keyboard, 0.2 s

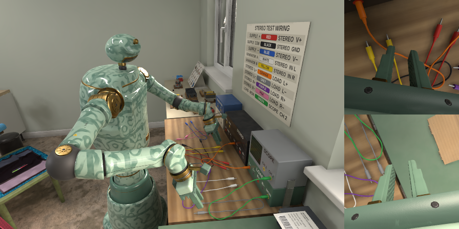R 56 548 497, 40 91 -5, -14 1 -99, 23. L 226 618 979, 37 92 -16, -43 1 -90, 23. Base. Camera 707, -3 41 91, 100 7 0

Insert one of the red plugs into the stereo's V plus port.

-
